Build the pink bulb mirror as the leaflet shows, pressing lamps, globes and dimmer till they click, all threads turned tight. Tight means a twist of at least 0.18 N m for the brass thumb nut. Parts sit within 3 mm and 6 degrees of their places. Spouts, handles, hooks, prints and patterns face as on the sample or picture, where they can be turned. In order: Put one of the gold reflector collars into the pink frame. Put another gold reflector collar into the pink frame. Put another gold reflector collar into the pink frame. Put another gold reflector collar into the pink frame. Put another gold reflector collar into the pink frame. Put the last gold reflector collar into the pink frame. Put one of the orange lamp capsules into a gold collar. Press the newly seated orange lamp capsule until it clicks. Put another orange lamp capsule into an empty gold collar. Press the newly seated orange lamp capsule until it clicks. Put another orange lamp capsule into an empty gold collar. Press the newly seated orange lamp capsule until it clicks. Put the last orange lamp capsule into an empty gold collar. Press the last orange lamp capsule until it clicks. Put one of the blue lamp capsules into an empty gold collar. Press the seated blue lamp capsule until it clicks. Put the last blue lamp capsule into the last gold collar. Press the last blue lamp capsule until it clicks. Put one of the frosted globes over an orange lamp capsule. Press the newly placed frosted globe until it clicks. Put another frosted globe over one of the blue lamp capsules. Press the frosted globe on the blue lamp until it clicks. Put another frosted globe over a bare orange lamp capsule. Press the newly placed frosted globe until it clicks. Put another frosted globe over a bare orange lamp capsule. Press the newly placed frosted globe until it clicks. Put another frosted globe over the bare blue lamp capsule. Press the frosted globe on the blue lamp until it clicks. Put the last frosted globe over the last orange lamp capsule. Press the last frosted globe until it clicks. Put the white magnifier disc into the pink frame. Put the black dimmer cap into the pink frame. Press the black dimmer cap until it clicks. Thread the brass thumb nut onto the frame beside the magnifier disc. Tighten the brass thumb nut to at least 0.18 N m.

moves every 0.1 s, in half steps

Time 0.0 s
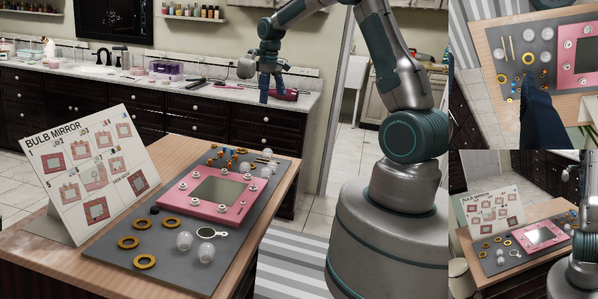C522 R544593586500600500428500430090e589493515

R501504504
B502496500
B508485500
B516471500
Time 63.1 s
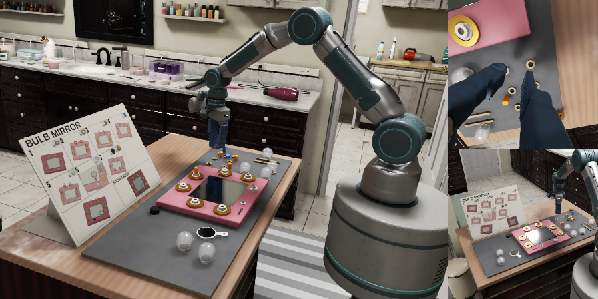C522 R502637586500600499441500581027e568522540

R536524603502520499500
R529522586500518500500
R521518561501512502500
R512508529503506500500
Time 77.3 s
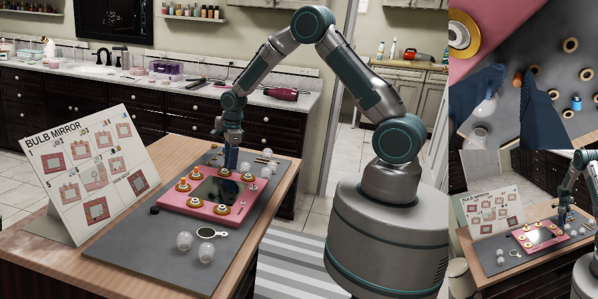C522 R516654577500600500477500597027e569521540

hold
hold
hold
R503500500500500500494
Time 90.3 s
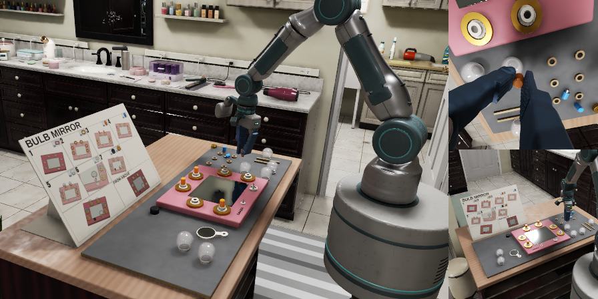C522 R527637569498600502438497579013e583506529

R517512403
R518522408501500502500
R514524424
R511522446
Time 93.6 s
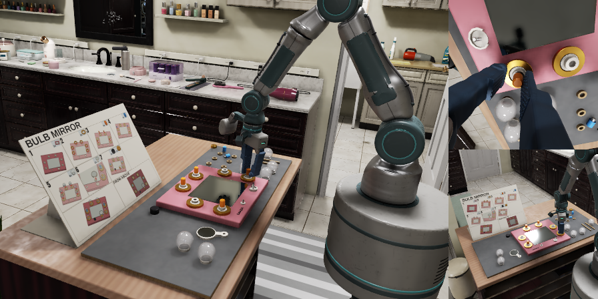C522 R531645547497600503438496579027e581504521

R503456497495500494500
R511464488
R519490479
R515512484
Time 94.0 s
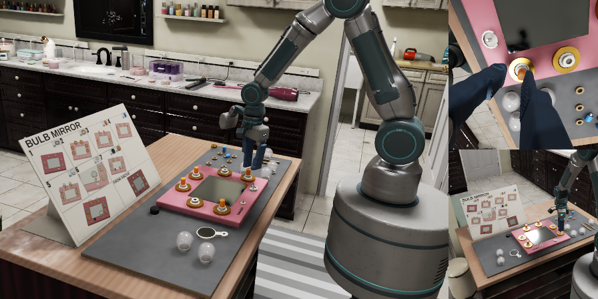C522 R532639545500600500438500579027e585501519

R508524493
R502532499
R502536499
R502538499
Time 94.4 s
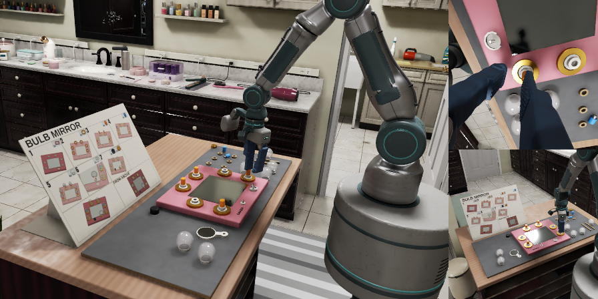C522 R533641544499600501438499579027e584502519

hold
hold
R502520499
R501502502
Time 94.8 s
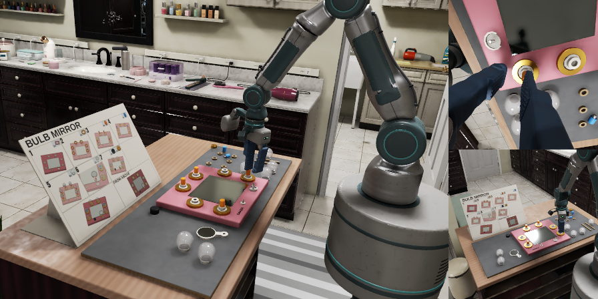C522 R533641544500600501438499579027e584502519

R499492511499498498500
R494482526498494501500
R488476550498490501500
R482474574500488500500
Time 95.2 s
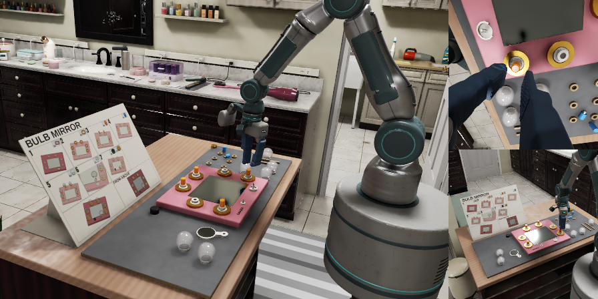C522 R531637552500600500434500575027e585502521

R473484594500486500500
R469494605500482500500
R468504610503482500500
R468510610503482500500
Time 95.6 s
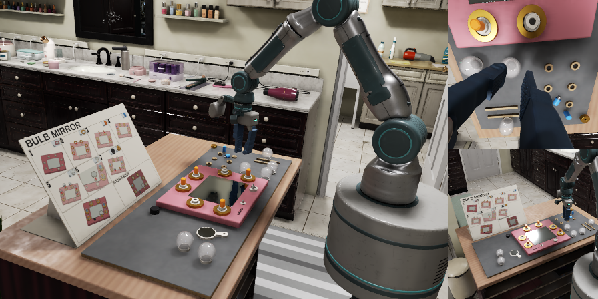C522 R524636574500600500426500567027e581507531

R469512608501482502500
R469514608501482502500
R468516610503482500500
R466516608503482500500
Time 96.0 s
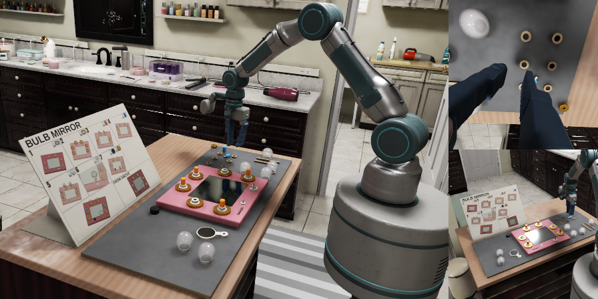C522 R517639596501600499417501556027e575518544

R466516608501482502500
R468514604501482502500
R475512585501486502500
R481508561503490500500
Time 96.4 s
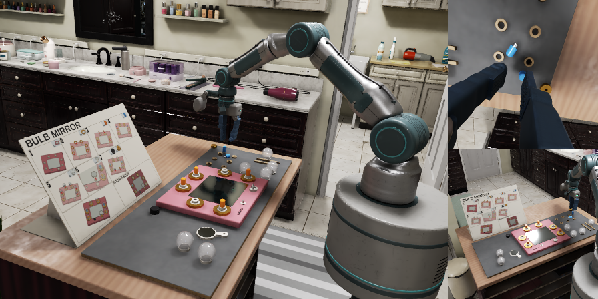C522 R510641616500600499411501547027e570533556

R492504531504494502500
R498502510
R502500499501500502500
hold
hold
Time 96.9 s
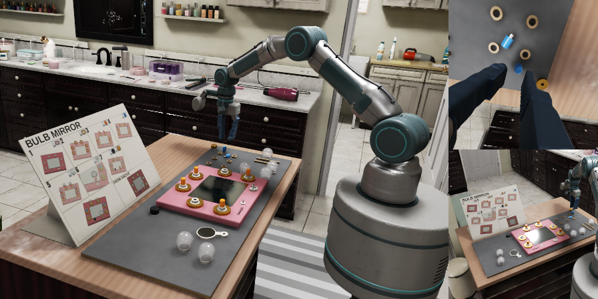C522 R510642619500600500411500545027e569536558

hold
hold
R500500497
hold
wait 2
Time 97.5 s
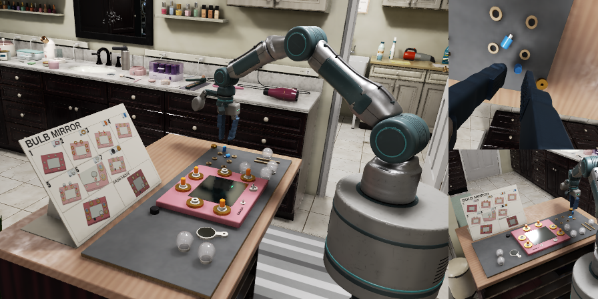C522 R509642619500600500411500545027e569536558

R502520499
R500538500
R502554499
R503554497
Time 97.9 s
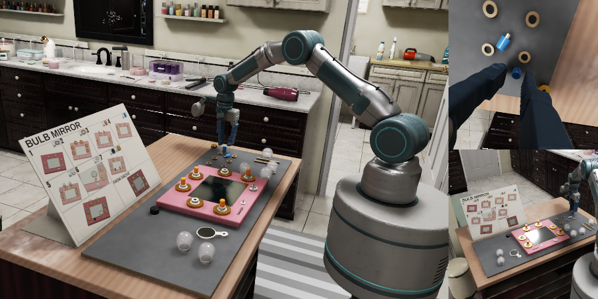C522 R509649619500600500411500545027e568539559

R506542495
R505524496
R503508497
hold
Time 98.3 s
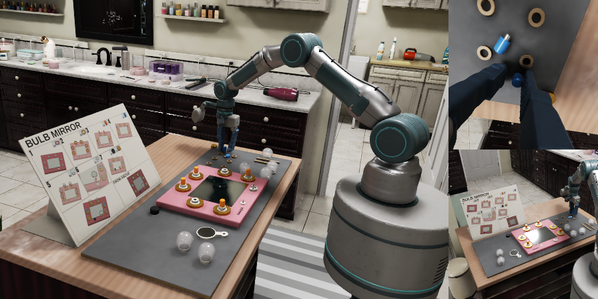C522 R510654619500600500411500545027e567541560

hold
R502502499500500500483
hold
hold
hold
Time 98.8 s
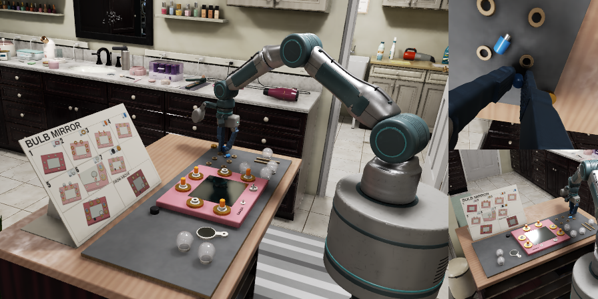C522 R510654619500600500411500545014e567541560

hold
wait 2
R502500499500500500490
hold
hold
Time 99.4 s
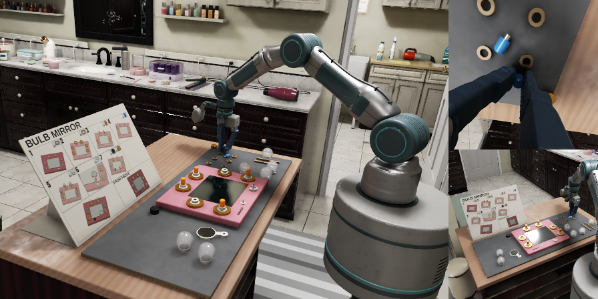C522 R510654619500600500411500545014e567541560

hold
hold
R502484490
R503468479
R502450456501500502500
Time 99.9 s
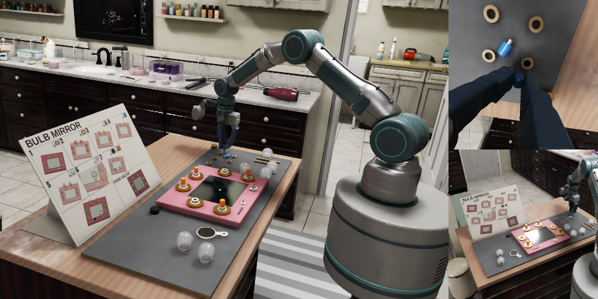C522 R510650616500600500411500545014e568538559

R501446433
R501450409
R503464392498500501500
R500478384500500503500
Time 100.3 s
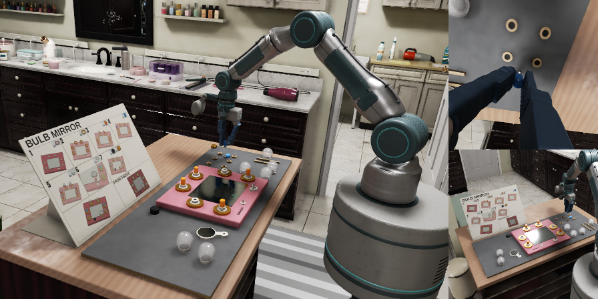C522 R510640597498600501411498545014e571524547

R501488381
R501496381
R501502381498500501500
R501508381500500503500
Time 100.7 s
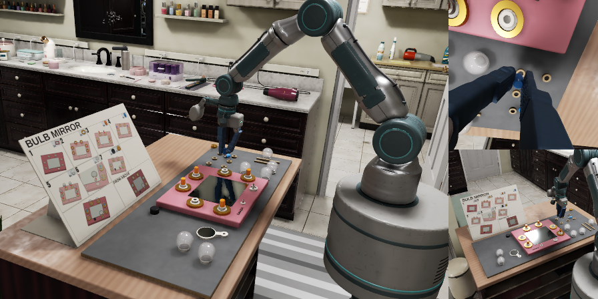C522 R510640572497600502411497545014e572515534

R503512384
R503512405
R502512432498500501500
R501508465
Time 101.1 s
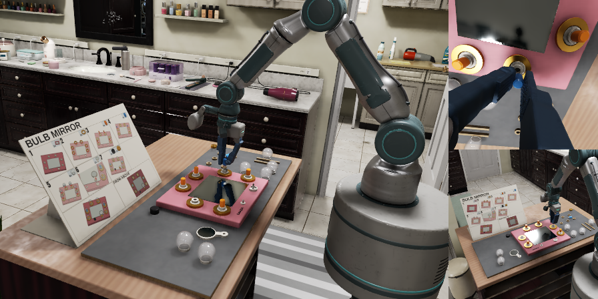C522 R510642554496600502411496545014e572511525

hold
R503500500
hold
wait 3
R504500502
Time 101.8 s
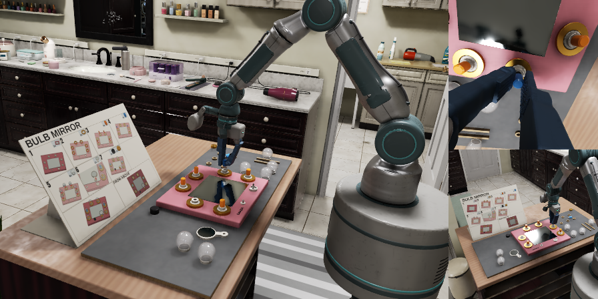C522 R510642554496600502411496545014e572511524

hold
hold
hold
R502506499503500503500
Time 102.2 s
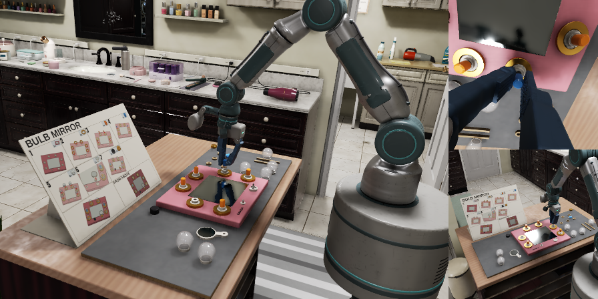C522 R510642554496600502411496545014e572511524

R502510499504500507500
R502512499504500507500
R503512500
R503514500
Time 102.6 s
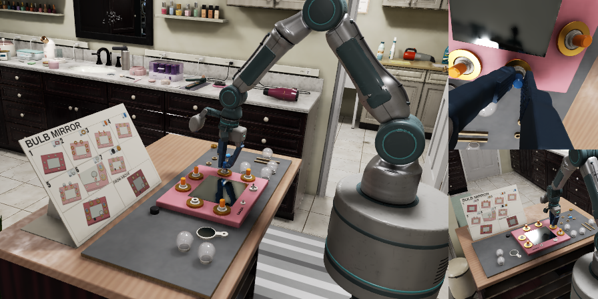C522 R510644554492600504411491545014e572510524

R503514500
hold
hold
R503502500500500500513
hold
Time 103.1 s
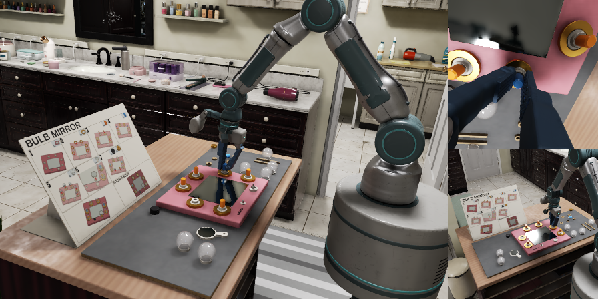C522 R510645554493600504411492545013e572511524

hold
hold
hold
hold
R500500500
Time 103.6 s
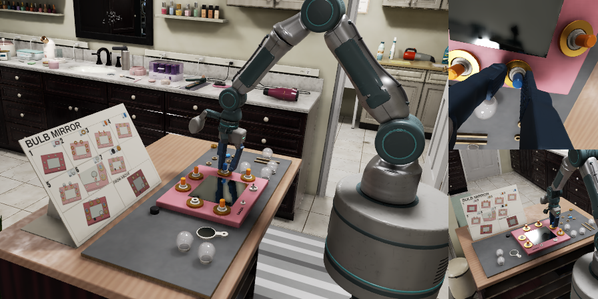C522 R510645554493600504411492545027e571511524

R498496501
R500476500496500493500
R504458499493500485500
R516466494
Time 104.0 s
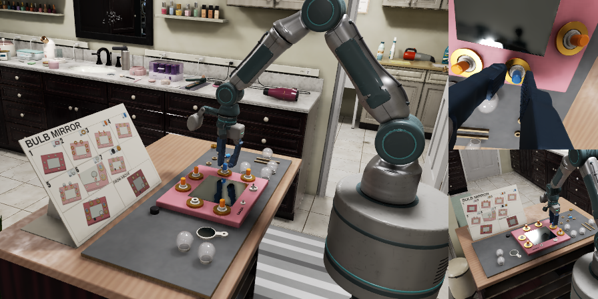C522 R510641554498600501411497545027e572511524

R526490491496500495500
R525510492
R510520497500500500500
R503530500
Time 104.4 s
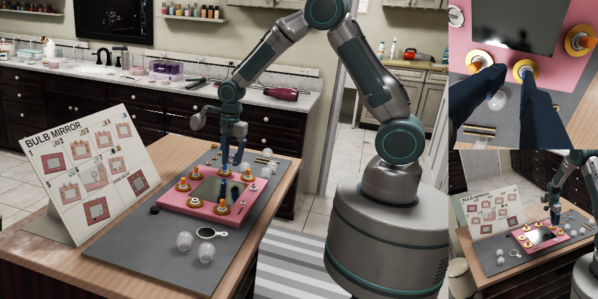C522 R513641553500600500411500545027e573510524

R502538499
R502540499
hold
R502538499
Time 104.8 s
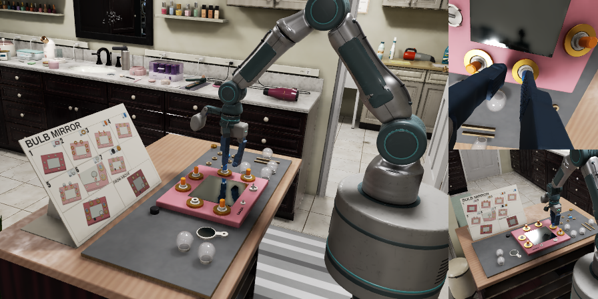C522 R513641553499600501411499545027e573510524

hold
R502536499
R502528499
R501518502
R502504511496502501500
R501490526492504507500
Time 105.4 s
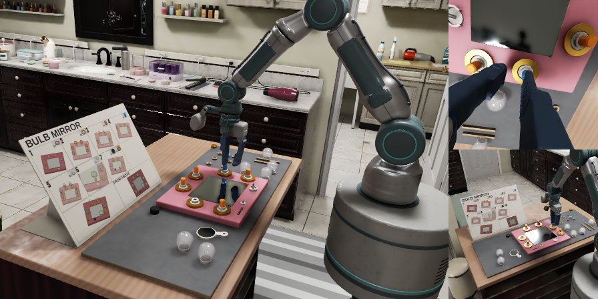C522 R513641554499600498411499546027e573510525

R502484548488506513500
R505480559482508518495
R505486567477510522500
R502492572476512524500
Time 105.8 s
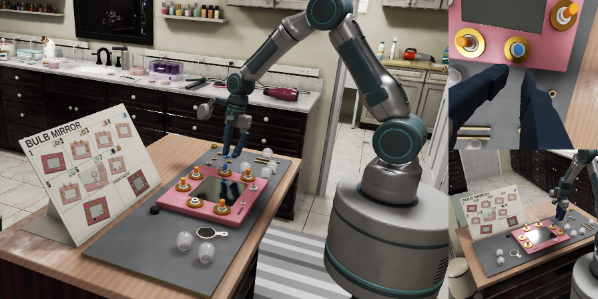C522 R513637567485598485415495552022e578510533

R500498579475512526500
R501500581475512526500
R501502584477512528500
R499504582477512528500
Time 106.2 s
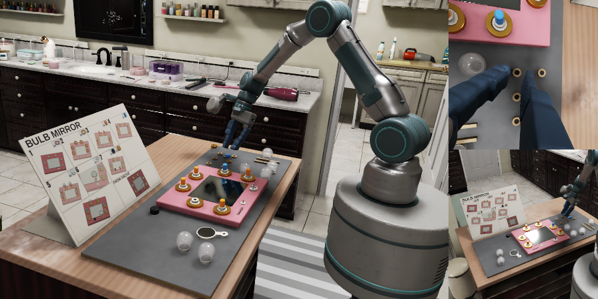C522 R512637584465589471421489561022e582516548

R500506579477514528500
R501510575477514528500
R500518568481512527500
R500524561483510523500
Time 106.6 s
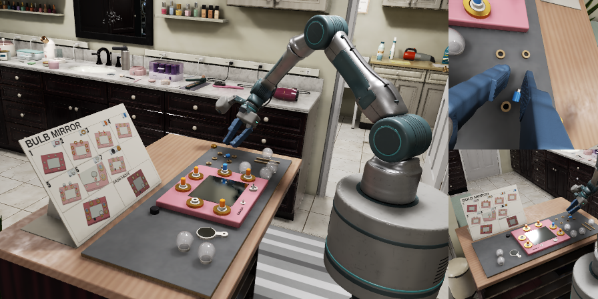C522 R512640599447576462429485569022e585527563

R501524547487508516500
R502522533493504511500
R500514516498502507500
hold
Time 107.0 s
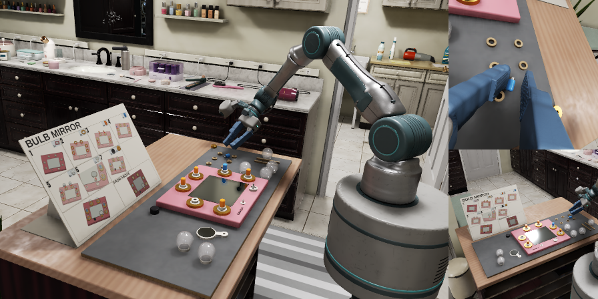C522 R512643606440569459433484572022e586536571

hold
hold
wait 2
R499502496
R498500494
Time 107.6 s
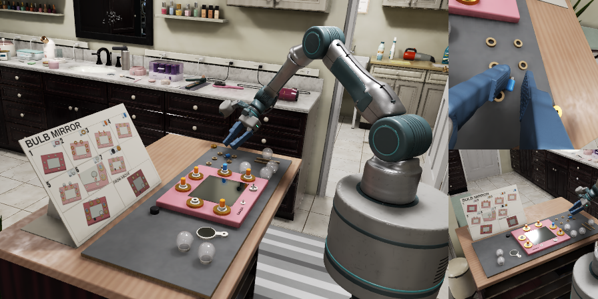C522 R512643606440570460433484572022e586536571

R499500496
hold
hold
R503524497
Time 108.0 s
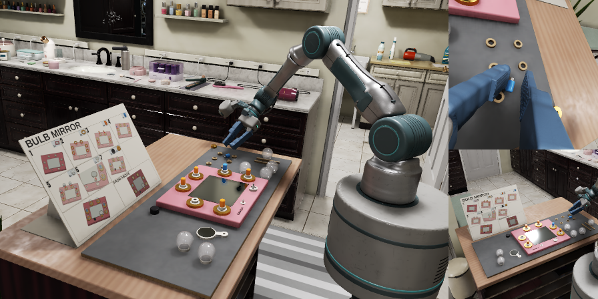C522 R512643605440570460433484572022e586535571

R503546497500498500500
R503550497
R500536497
R502524496
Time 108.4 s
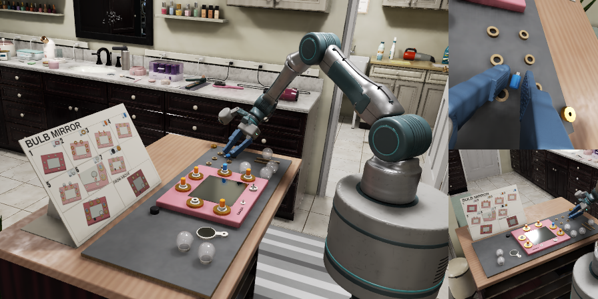C522 R512652605441569459432484572022e585541574

R502514496
R502510496502500499489
hold
hold
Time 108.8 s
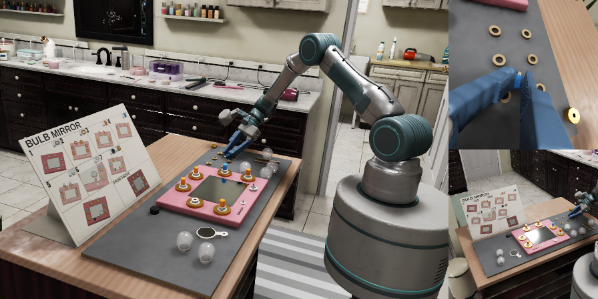C522 R513653605441570459432485571011e584541574

R498506501
hold
hold
hold
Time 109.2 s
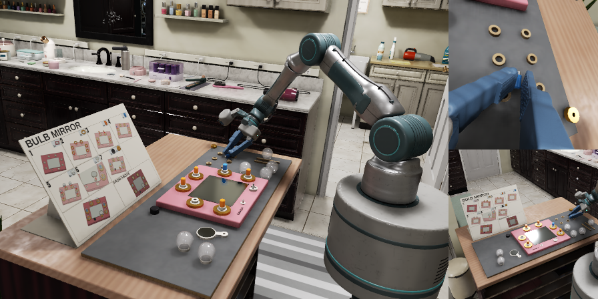C522 R513653605441570459432485571011e585542574

hold
hold
hold
hold
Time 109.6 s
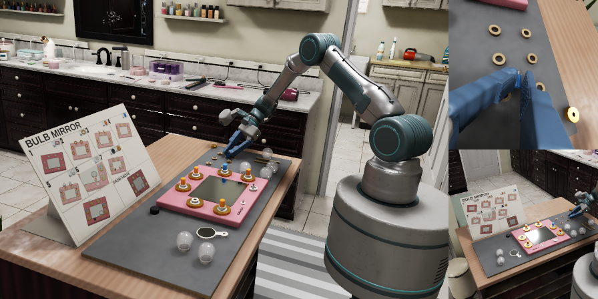C522 R513653605441570459432485571011e585542574

R499502498500500500512
R497498497
R496496495
R495498488
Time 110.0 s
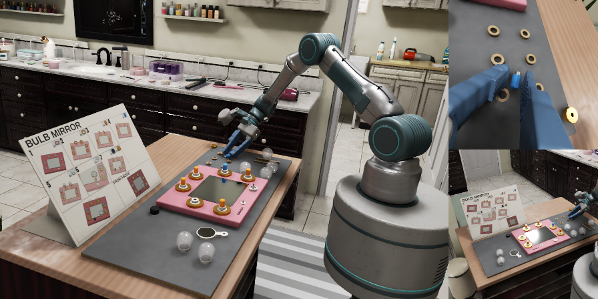C522 R512652605442570459432485571023e585541574

hold
hold
hold
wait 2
R500502497501496502500
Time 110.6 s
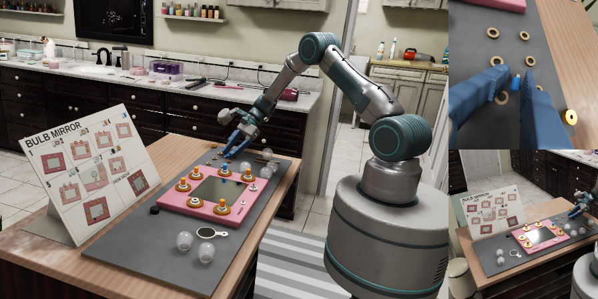C522 R512652604441570459432485571023e584541573

R500506497501488502500
R502508499500486500500
R500508497
R500506497
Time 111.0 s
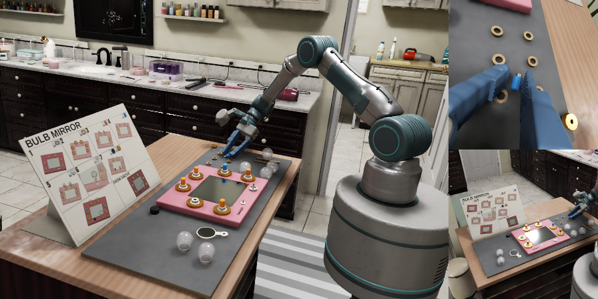C522 R512653604444570455427484566023e583543574

R500500497
hold
hold
hold
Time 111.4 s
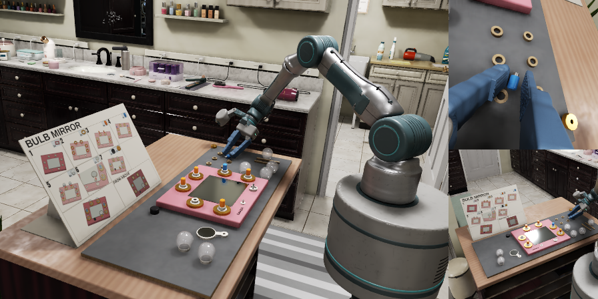C522 R512653604444570455427484566023e583543574

hold
hold
R499500496500500500494
R498500491
R495500488
